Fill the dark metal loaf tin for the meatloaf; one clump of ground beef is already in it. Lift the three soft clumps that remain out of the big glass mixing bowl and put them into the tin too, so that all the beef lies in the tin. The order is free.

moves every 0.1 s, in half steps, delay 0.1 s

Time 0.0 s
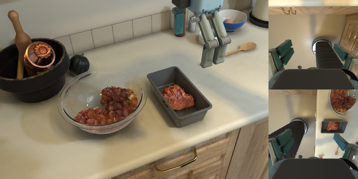C541 R529574370500600500462500593120e587511387 L545632212500600500462500593120e598591233

hold
R501500502
R498498514501500502500
R497498533502498504500
R494498555501496506500
R491502574503494510500 L501498502
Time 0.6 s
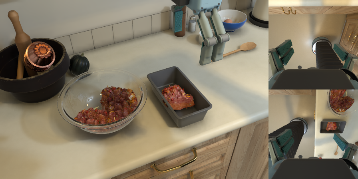C541 R529574373499600500462499592120e588512390 L545632211500600500462500593120e598591233

R489508593505494511500
R489518607508494512500
R489528614509494513500
R487542619511494512500
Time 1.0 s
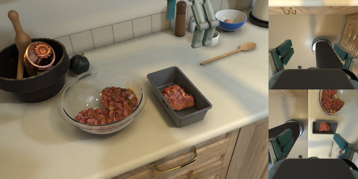C541 R527576392491600501458495590120e591521404 L545632212500600500462500593120e598591233

R484560614513496512500
R480576607514496511500
R477590591516496510500
R469602567515496508500
